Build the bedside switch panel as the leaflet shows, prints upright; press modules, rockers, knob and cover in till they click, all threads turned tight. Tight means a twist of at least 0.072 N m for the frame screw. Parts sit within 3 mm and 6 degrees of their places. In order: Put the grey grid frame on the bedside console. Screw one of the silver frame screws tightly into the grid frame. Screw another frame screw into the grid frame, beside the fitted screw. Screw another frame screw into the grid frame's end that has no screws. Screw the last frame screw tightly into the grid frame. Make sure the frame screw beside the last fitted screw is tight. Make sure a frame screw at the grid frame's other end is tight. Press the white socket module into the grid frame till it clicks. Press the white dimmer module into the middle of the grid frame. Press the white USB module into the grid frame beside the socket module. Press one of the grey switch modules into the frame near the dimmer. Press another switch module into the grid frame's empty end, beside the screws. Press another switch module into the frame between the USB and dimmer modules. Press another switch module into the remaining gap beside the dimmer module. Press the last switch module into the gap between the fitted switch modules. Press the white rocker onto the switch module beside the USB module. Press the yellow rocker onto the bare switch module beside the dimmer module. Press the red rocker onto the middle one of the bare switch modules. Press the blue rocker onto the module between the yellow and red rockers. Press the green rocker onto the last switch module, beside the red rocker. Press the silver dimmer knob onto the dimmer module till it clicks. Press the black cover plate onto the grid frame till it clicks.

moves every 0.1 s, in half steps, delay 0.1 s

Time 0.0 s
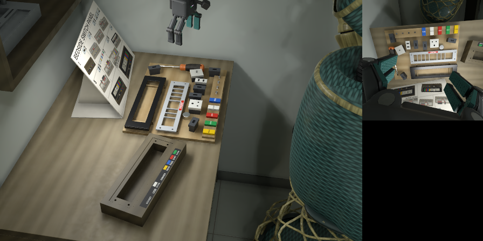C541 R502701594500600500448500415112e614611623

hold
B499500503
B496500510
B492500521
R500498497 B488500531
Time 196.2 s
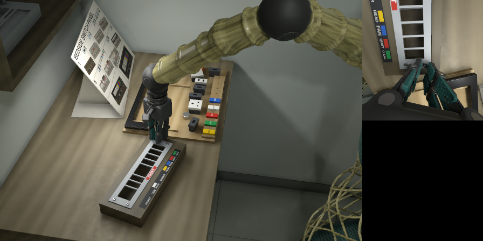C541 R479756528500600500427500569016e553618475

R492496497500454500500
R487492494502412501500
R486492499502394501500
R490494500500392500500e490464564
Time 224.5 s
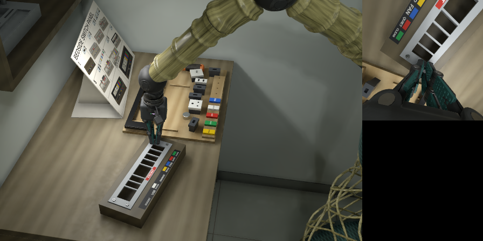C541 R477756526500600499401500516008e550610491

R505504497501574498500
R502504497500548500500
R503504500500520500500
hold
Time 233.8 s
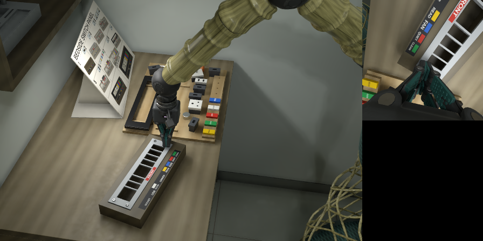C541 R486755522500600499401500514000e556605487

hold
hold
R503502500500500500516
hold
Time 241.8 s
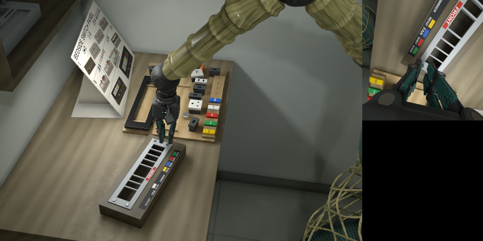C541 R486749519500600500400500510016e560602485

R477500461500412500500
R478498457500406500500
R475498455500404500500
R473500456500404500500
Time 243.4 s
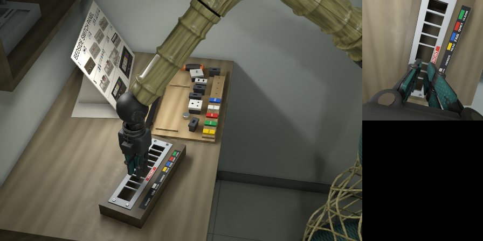C541 R464748482500600500593500464016e543607519

R475500457500404500500
R475500455499404502500
R476500456499404502500
R477500459500406500500
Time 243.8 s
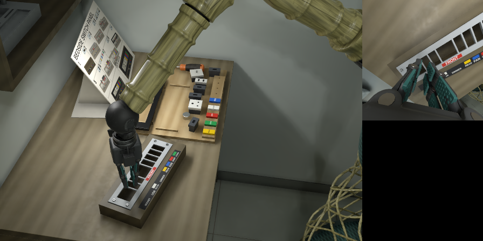C541 R457748471500600500589500545016e535618527

R478500460500410500500
R480502464500422500500
R485500470499438502500
R490498480499456502500
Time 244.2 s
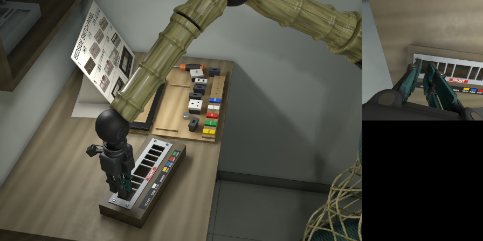C541 R453748464501600501550499587016e530625528

R496500489500476500500
R498506493500488500500
R500518497
R500520500
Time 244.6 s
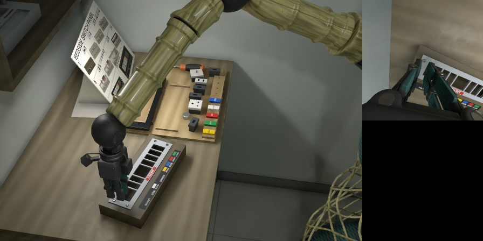C541 R451749460500600500528499596016e528630528

R500516500
R500508500
hold
hold
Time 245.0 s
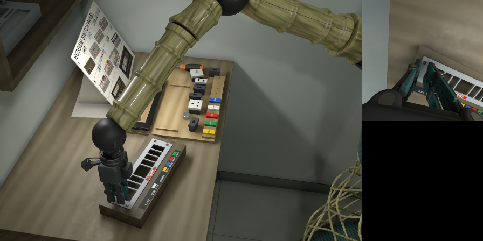C541 R451752460500600500528500596016e528631528

R496512502
R492524504
R495518503
R499502502499500502500
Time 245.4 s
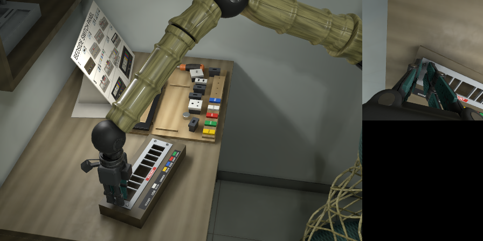C541 R450755461500600500528499596016e527633528

R500498500
R500504500
R500508500
hold
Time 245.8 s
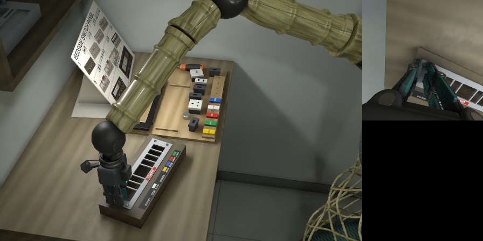C541 R450756461500600500528500596016e527633528

R501502498
hold
hold
R501502498498500499484
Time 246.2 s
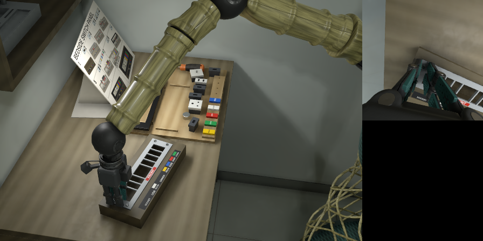C541 R450756461500600500528500596016e527633528

hold
R500502500500500500500
hold
R500502497500524500500
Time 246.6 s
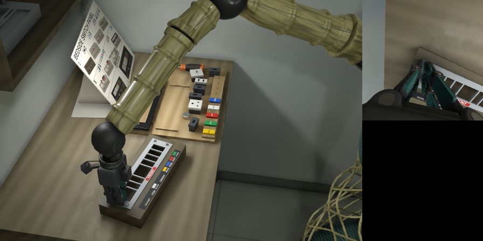C541 R450756461500600500528500596008e527634528

R499502494500566500500
R496502492500596500500
R496504492500606500500
R495504493500606500500
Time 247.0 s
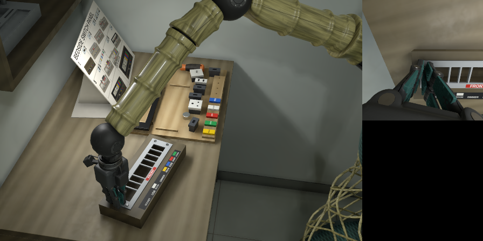C541 R449756460500600500573500569008e528631522

R492504497498608499500
R494506498500606500500
R493506499500606500500
R493506502500608500500
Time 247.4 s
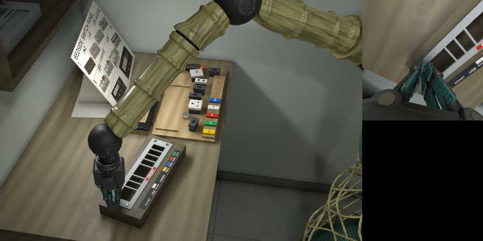C541 R447756460500600500600500495008e532629511

R493506502500608500500
R495508503500608500500
R496508505500606500500
R497508508500608500500
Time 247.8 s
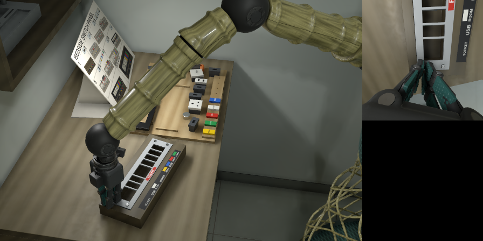C541 R446756460500600500565500424008e535628500

R499508507500608500500
R501508508500606500500
R502510507501606498500
R504510508501608498500
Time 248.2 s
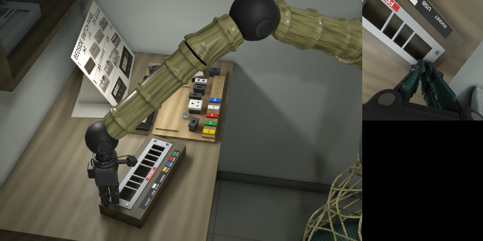C541 R445756462500600499490499401008e539628490

R505510507501606498500
R506510505501594498500
R506510502501574498500
R504510501500548500500
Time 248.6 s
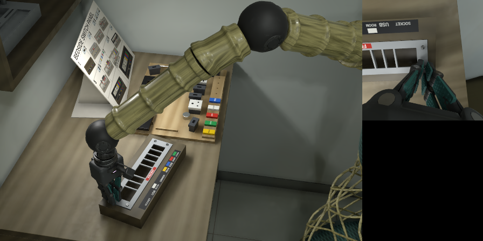C541 R446756464500600500426500433008e543629481

hold
R503510500500506500500
hold
hold
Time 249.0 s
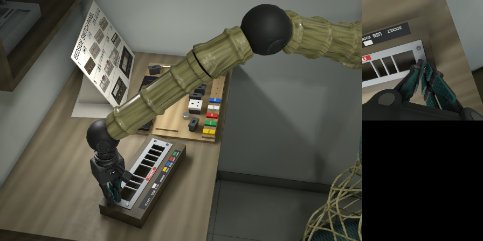C541 R446756464500600500417500445008e544630478

R502510497500500500540
R502510497500500500540
R502510497501498498540
R506512499501498498539
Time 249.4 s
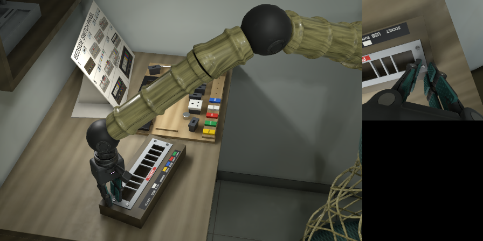C541 R446756464499600500416500445031e544630478

hold
hold
R500496500
R500480500
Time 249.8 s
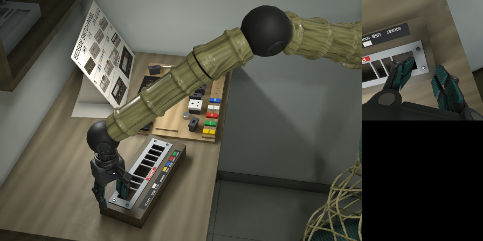C541 R446757464500600501417500445057e544630477

R507462508500496500500
R515452522500486500500
R525462543500474500500
R537484563500462500500
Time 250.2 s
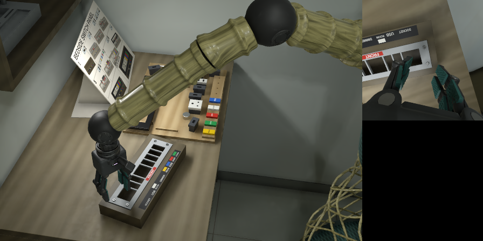C541 R448749467500600501421500439058e547624479

R545498582500450500500
R555498595500442500500
R561498604500438500500
R562498602501438498500
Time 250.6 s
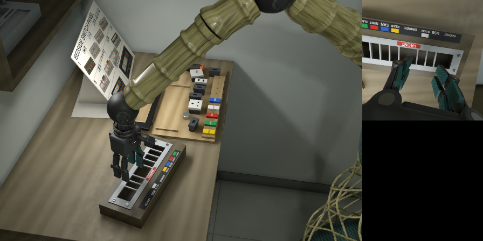C541 R459748486499600500451500413058e548611493

R561500604501436498500
R559500603501436498500
R561498604501438498500
R562498605501438498500
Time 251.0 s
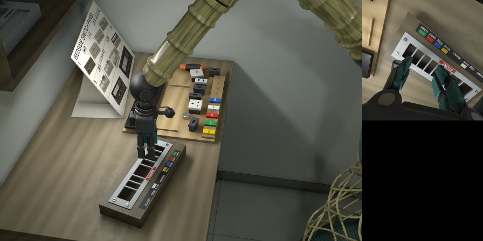C541 R473748508499600500497500400058e550599516

R561500604500436500500
R561500604500436500500
R561500604503438500500
R561500604503438500500
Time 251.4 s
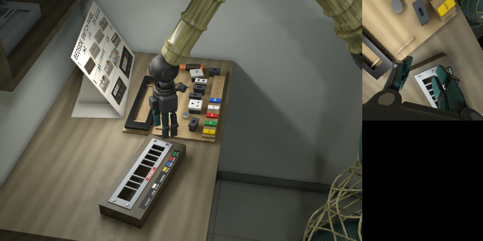C541 R487748531499600499545500411058e554592542

R562500602503438500500
R562500605501436498500
R561500604501438498500
R557500599503440500500
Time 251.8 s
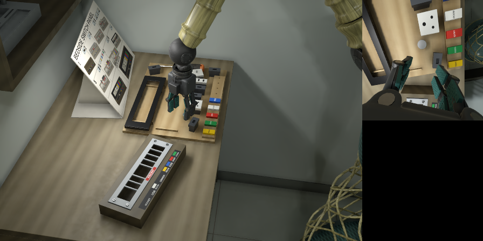C541 R500748554499600499582500442058e562589567

R552498586503448500500
R541498568503460500500
R527506549503472500500
R516516531501482498500
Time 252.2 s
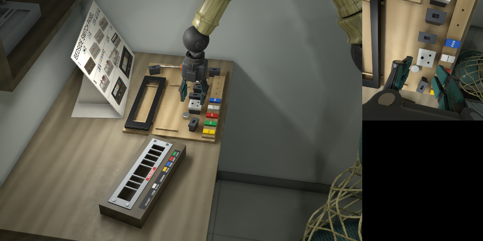C541 R511749572499600499597501477058e574589590

R509520515501492498500
R503516505
R500506500
hold
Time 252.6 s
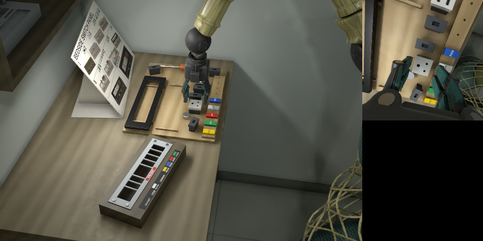C541 R513752574500600499598500481058e573591592

hold
hold
R500508500501500498500
R499516502
R499520502
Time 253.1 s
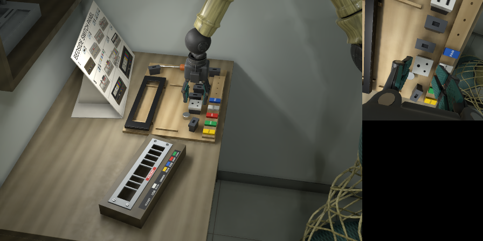C541 R512753574500600500598500481058e572591592

R500520500
R500514500
R501510498
R501506498
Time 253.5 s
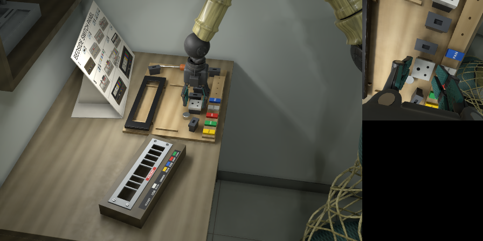C541 R512757575500600500598500481058e568594591

R500504500
hold
hold
hold
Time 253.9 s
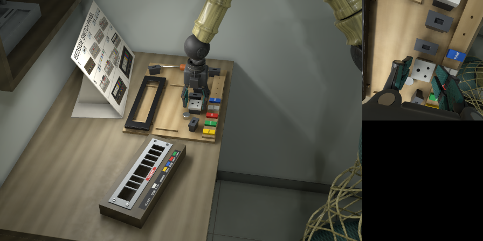C541 R512758575500600500598500481058e567594591

R501498498502500501460
R501500498502500501460
R501500498500500500460
R500500500500500500460
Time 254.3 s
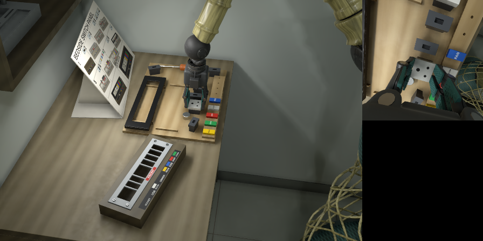C541 R512758574500600501598500481047e567594589

R500500500500500500490
R501500498500500500490
R501494498500500500490
R500486500
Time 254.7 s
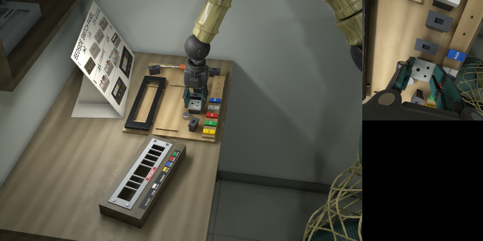C541 R512758574500600501598500481046e567594589

R500472500
R501458498
R499446489
R490440474
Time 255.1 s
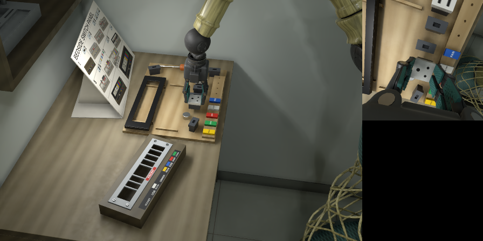C541 R512751574500600501598500481046e572591591

R477450454501502498500
R466474433500504497500
R454490410498506499500
R445498395499506502500e453510437
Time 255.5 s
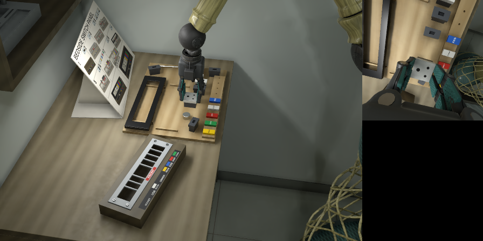C541 R504742560501600501598499478046e571587582

R444498390499506502500
R444498387499508502500
R444498387499508502500
R442500386499506502500
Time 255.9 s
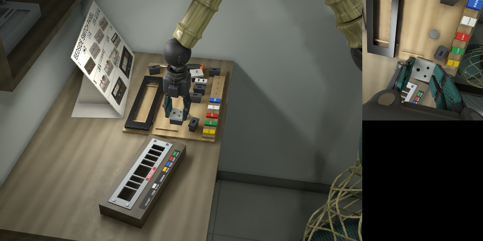C541 R493742539501600501596500473046e563589569

R442500386497506500500
R441498387497508500500
R443498389499508502500
R444500387498508503500
